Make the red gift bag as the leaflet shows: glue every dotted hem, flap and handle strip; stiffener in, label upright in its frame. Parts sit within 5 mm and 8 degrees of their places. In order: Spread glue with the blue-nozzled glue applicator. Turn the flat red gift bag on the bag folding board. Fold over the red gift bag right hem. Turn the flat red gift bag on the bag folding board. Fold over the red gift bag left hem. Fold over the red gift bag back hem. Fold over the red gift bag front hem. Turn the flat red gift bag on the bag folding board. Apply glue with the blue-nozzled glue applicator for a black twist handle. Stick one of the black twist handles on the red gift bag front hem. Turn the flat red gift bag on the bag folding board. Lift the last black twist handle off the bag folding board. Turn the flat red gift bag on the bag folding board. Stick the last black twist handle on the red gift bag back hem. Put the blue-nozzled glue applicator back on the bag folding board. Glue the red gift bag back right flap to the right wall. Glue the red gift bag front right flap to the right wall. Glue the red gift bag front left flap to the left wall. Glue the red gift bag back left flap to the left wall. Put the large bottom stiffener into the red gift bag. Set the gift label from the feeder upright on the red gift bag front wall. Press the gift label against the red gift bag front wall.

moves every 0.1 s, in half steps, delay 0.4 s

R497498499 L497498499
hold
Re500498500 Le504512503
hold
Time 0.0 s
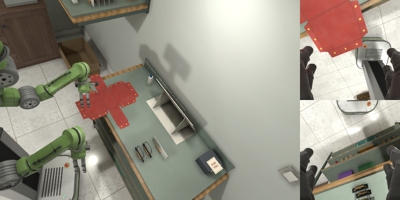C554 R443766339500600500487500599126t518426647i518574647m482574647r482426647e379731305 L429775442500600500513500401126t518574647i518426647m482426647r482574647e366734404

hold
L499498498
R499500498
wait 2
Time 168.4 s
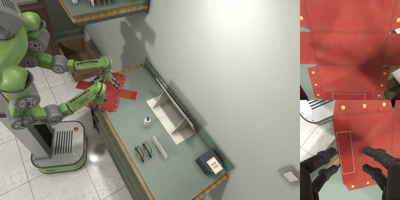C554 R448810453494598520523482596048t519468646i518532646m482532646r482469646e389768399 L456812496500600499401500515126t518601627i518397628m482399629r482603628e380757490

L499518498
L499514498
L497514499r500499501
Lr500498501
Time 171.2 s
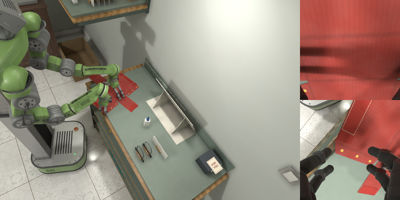C554 R463807446509598519518480596065t519460646i518540646m482540646r482459646e392769400 L469823494500600500427500569126t518601627i518400630m482399630r482599631e391763490

R595470452481494433500
R593472453480496440500e486514492 L499500498e503516501
R586474457485498453500
R574478461490500465500
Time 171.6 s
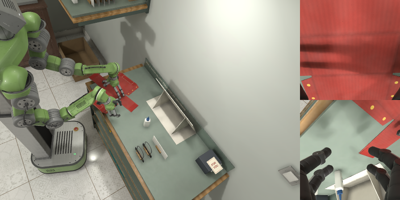C554 R484801435550585512503484599065t519459646i518541646m482540646r482459646e390777397 L468820494500600500428500569126t518601627i518398629m482397628r482602629e391761490

R562480468493500474500
R546486477494500485500
R524492486
R505494497500500496500
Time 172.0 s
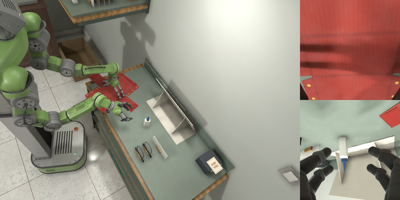C554 R505794425578562505497496600065t519459646i518541646m482540646r482459646e387781395 L469820494500600500428500569126t518601627i518398629m482397628r482602629e392763490

hold
hold
hold
R504506500t500501500i500499500m500499500r500501500
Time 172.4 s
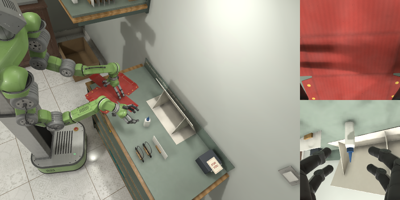C554 R513792421583555503496500600065t519459646i518541646m482540646r482459646e391781396 L469820494500600500428500569126t518601627i518398629m482397628r482602629e392763490

R526532502500502500500t500505500i500494500m500495500r500506500
R549556502500504500500i500490500r500511500
R557560503500506500500t500505500i500495500m500495500r500505500
R554554502t500505500i500495500m500495500r500505500
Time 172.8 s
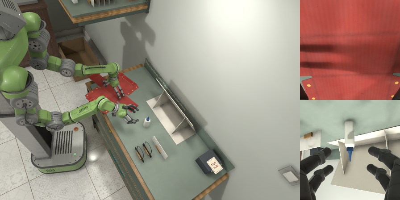C554 R513792421584554503496500600065t519459646i518541646m482540646r482459646e391781396 L468820494500600500428500569126t518601627i518398629m482397628r482602629e391763490

R547544502500502500500t500505500m500495500
R539534501500502500500t500502500i500496500r500504500
R532524500t500508499i500487498m500488498r500513498
R526518502t500502500i500498500m500498500r500502500
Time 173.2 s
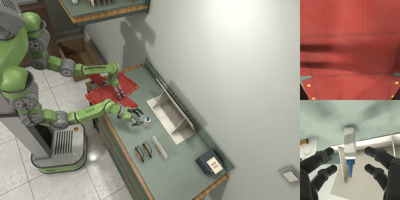C554 R523803422584554500499500600053t519465647i518534646m482535646r482466646e397781397 L469820494500600500428500569126t518601627i518398629m482397628r482602629e392763490

R519512501t500500501i500502501r500498501
R512506498t500497500i500506501m500504501
R504502500t500498500
R500500500
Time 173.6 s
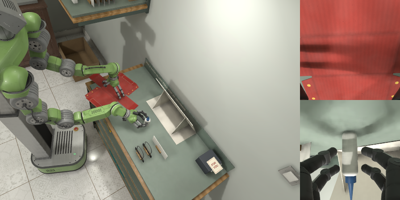C554 R532810422584555499501500600037t519472646i518525646m482527646r482475645e405780399 L468820494500600500428500569126t518601627i518398629m482397628r482602629e391763490

Rr500499500
hold
Rt500503500i500497500m500497500r500503500 L498496501t500497502i500503502m500504502r500497502
Rt500508500i500491500m500492500r500509500 L499478503501498497500t500491507i500510506m500510506r500490506
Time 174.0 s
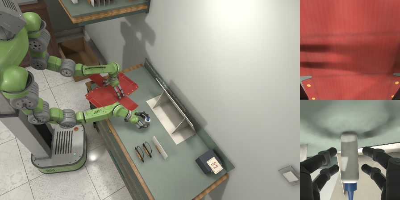C554 R535812422584555500500500600045t519470647i518530647m482530647r482470647e408779400 L469820494500600500428500569126t518601627i518398629m482397628r482602629e391763490

Rt500512500i500488500m500489500r500512500 L500462504500498496500t500488510i500513508m500513508r500487509
Rt500504499i500495499m500494499r500506499 L499470503t500488509i500511507m500512508r500487508
Rt500501500i500499500m500499500r500502500 Lt500488509i500510507m500511508r500490507
Rt500504499i500495499m500495499r500505499 Lt500489508i500511507m500511507r500489507
Rt500510497i500487496m500487496r500513496 Lt500490506i500514508m500514507r500488507
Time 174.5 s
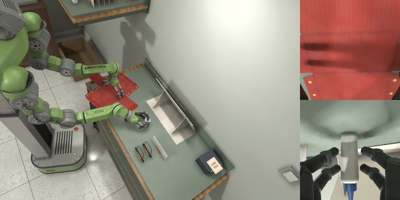C554 R535812422584555500500500600035t519475647i518525647m482525647r482475647e408779400 L469817494501600500427501568126t518595632i518404633m482404633r482595633e391763490

R497494499t500514496i500480493m500480493r500520493 Lt500490504i500514506m500514505r500487505
R497488499t500514495i500479492m500479492r500521492 Lt500491502i500512503m500511503r500488503
R497478499r500520492 Li500510501m500509501r500491501
R497468499 Lt500497501i500511501m500511501r500489501
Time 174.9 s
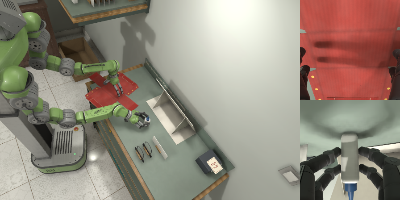C554 R535812422584555500500500600027t519479646i518522647m482522647r482479647e408779400 L469815495502600500427501568126t518580643i518418642m482418642r482582642e391762490

R500454500 Lt500497500i500506500m500506500r500495500
R497446499 Lt500494500i500505500m500506500r500495500
R486444496 Lt500490500i500504500m500504500r500495500
R473450492499502498500 Lt500499501i500505501m500506501r500495501
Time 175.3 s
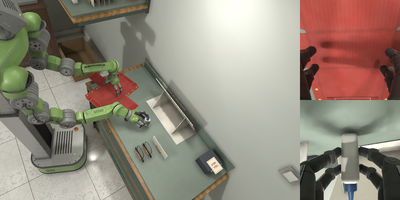C554 R534809422584555500500500600025t519480646i518521646m482521646r482481646e408779400 L469815495502600500427501568120t518570646i518433646m482433646r482567646e391762490

R454460487495504496500 Lt500495501i500513501m500514501r500487501
R435474481494504497500 Lt500498500i500501500m500501500r500499500
R432484481495504496500 Lt500496499
R437488482496504497500
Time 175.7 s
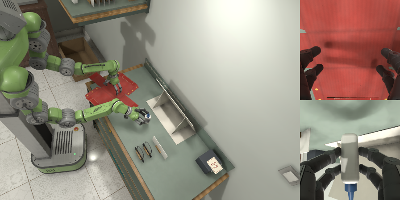C554 R533798421584554499501500600025t519480646i518521646m482521646r482481646e408777400 L469815495502600500427501568105t518561647i518440647m482441646r482559647e391762490

R448492485497502499500
R461490487
R478494494499500498500 Lm500499500
R492496498
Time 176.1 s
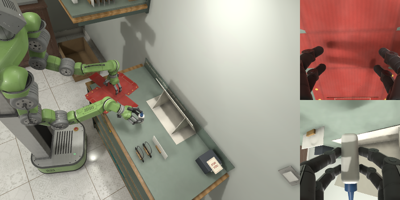C554 R520793418585552495504504600025t519480646i518521646m482521646r482481646e397780398 L469815495502600500427501568099t518559647i518444647m482444647r482556647e391762490

hold
hold
hold
B500496499
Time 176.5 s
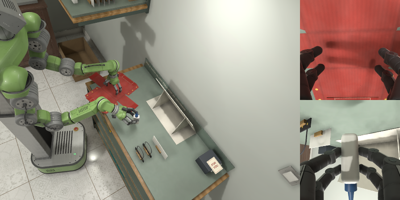C554 R513792416585552494504505600025t519480646i518521646m482521646r482481646e390781395 L469815495502600500427501568100t518558647i518443647m482443647r482557647e391762490

B499488497
B498479494
B497471492
B496463489
B494456488
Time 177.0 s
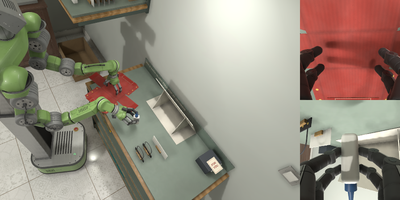C554 R513792415586551494504505600025t519480646i518521646m482521646r482481646e390781395 L469815494502600500427502569100t518558647i518443647m482442647r482557647e391762489

L498498497 B494450486
B493445485
R497498499 B493441483
B492438482
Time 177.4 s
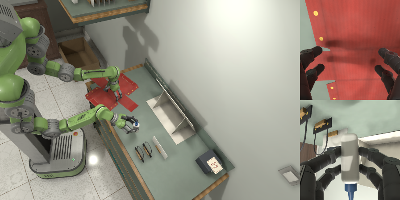C554 R513792396585552491507505600025t519480646i518521646m482521646r482481646e389781382 L471815477502600500429501570100t518558647i518442647m482442647r482557647e393762477

B492435482
B492434482
B492435482
B492436481
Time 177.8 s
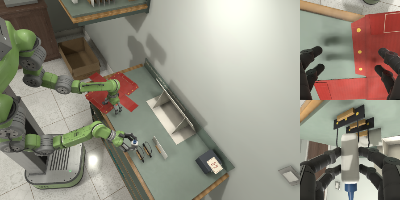C554 R512792364585551488512505599025t519480646i518521646m482521646r482481646e387781357 L473815446502600500432501574100t518558647i518442647m482442647r482557647e395762451

B492438482
B493441484
B494446485
B494451486
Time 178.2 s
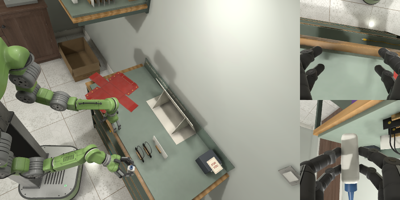C554 R508792326584552483517505598025t519480646i518521646m482521646r482481646e383781327 L474815411502600500437501577100t518558647i518442647m482442647r482557647e396762420

B495458488
B496465490
B497473492
B498481495
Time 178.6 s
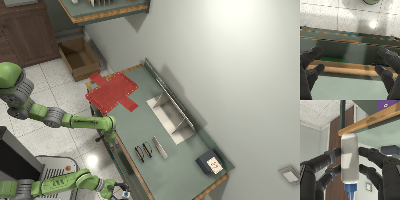C554 R503792294583552479522504598025t519480646i518521646m482521646r482481646e378781299 L473815379502600500440501580100t518558647i518442647m482442647r482557647e396762392

B499490497
hold
hold
hold
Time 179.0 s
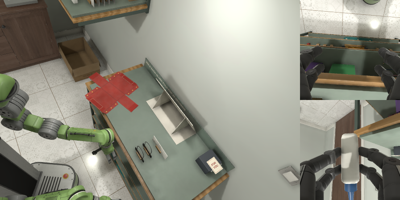C554 R499792275582552477524504597025t519480646i518521646m482521646r482481646e374781283 L472815362502600500443501582100t518558647i518442647m482442647r482557647e395762375

hold
hold
hold
hold
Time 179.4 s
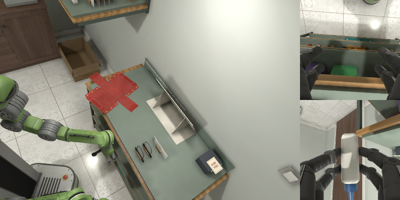C554 R499792274582552476525505597025t519480646i518521646m482521646r482481646e374781280 L472815361502600500443501582100t518558647i518442647m482442647r482557647e395762372

hold
hold
L505512518516516505500
L511522533534534508500
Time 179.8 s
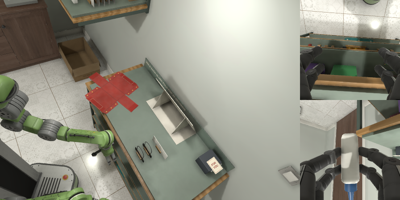C554 R499792274582552476525505597025t519480646i518521646m482521646r482481646e374781280 L472815360502600500443501582100t518558647i518442647m482442647r482557647e395762372

L515524540544544512500
L517518543550550516500
L521508541552554519500
L522498536551556522500
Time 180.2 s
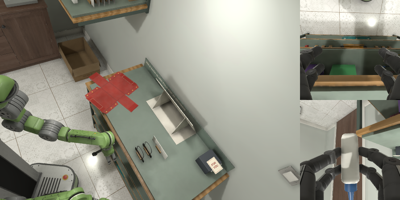C554 R499792274582551476525505597025t519480646i518521646m482521646r482481646e374781280 L473817363500600508450493586100t518558647i518442647m482442647r482557647e396762371

L524486530551556522500
L525478525550556525500
L525472516550554527500
L527470508550554529500
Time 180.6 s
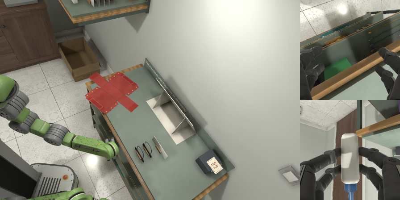C554 R499792274582552476525505597025t519480646i518521646m482521646r482481646e374781280 L477820373497590543487457589100t518558647i518442647m482442647r482557647e404763367

L530466500549554530500
L530464492550554532500
L528466484548554533500
L529466477548552533500
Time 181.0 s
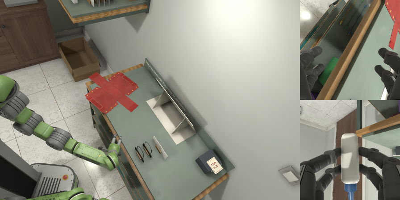C554 R499792274582552476525505597025t519480646i518521646m482521646r482481646e374781280 L483815378505569572531430565100t518558647i518442647m482442647r482557647e408765361

L526470469548552533500
L525476463548552533500
L523480460548554533500
L520482454546554534500
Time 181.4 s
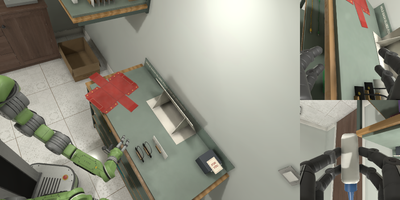C554 R499792274582552476525505597025t519480646i518521646m482521646r482481646e374781280 L491807376523543587566427518100t518558647i518442647m482442647r482557647e408766356

L516488450548554533500
L512492448546554529500
L506496449542550527500
L499498453538544523500
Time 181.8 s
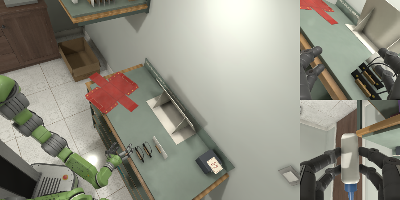C554 R499792274582552476525505597025t519480646i518521646m482521646r482481646e374781280 L498801368549521584579449467100t518558647i518442647m482442647r482557647e403768354

L496498459532538517500
L495498466526530513500
L495500482514518508500
hold
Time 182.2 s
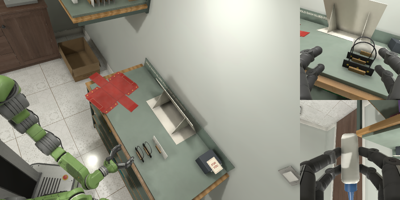C554 R499792274582552476525505597025t519480646i518521646m482521646r482481646e374781280 L501799356574509566567483427100t518558647i518442647m482442647r482557647e394772356

L498500501
hold
hold
hold
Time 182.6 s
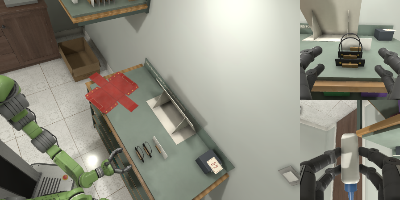C554 R499792274582552476525505597025t519480646i518521646m482521646r482481646e374781280 L500799349585507553553500415100t518558647i518442647m482442647r482557647e388773360

L497498504
hold
hold
hold
L528512521500502500500t500498500i500501500m500502500r500498500
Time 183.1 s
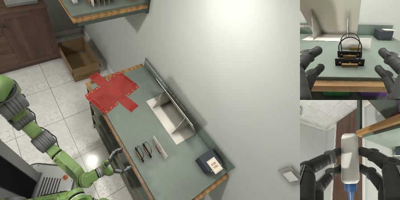C554 R499792274582552476525505597025t519480646i518521646m482521646r482481646e374781280 L500799349585507553553500415100t518558647i518442647m482442647r482557647e387773360

L556524540498504501500t500493501i500508501m500508501r500492501
L573528549499504503500t500498500i500501500m500502500r500499500
L576526550t500495500i500507500m500507500r500494500
L571518545t500502499i500498499m500497499r500503499
L563512539
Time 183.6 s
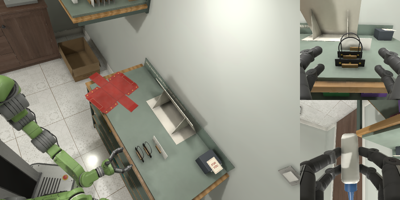C554 R499792274582551476525505597025t519480646i518521646m482521646r482481646e374781280 L503800351585507552553500415100t518558647i518442647m482443647r482557647e389773360

L552508533t500503500m500496500
L543504529i500498500
L532502521
L522500515
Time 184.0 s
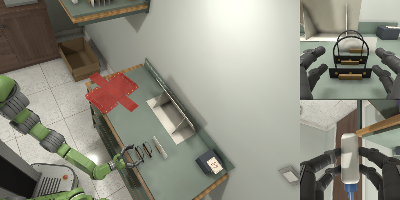C554 R499792274582552476525505597025t519480646i518521646m482521646r482481646e374781280 L519806361585508551552500414089t518553647i518448647m482448647r482552647e400771360

L512500509
L506498506
L502498503
hold
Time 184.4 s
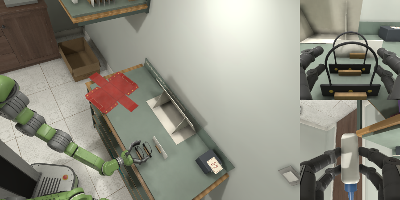C554 R499792274582552476525505597025t519480646i518521646m482521646r482481646e374781280 L529807367586508551551500414096t518556647i518444647m482444647r482556646e410769360

hold
hold
Ri500481493m500481493r500518493 Lt500493500i500505500m500505500r500494500
Lt500487500i500511500m500511500r500488500
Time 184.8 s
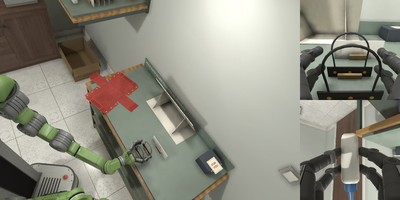C554 R499792274582552476525505597025t519480646i518521646m482521646r482481646e374781280 L531808369586508551551500414096t518556647i518444647m482444647r482556646e412768360

Rt500512496i500482494m500482494r500517494 Li500512500m500512500r500487500
Lt500493500i500512500m500512500r500488500
Rr500516494 Lt500497500i500512500m500512500r500488500
Lt500497500i500512500m500512500r500488500
Lt500495500i500512500m500512500r500488500
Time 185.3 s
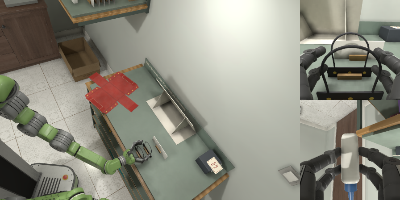C554 R499792274582552476525505597025t519480646i518521646m482521646r482481646e374781280 L531807369586508551551500414079t518547647i518451647m482451647r482548646e412768360

Lt500491500i500512500m500512500r500488500
Lt500488500i500512500m500512500r500488500
Lt500488500i500511500m500511500r500490500
Lt500488500i500505500m500499500r500501500
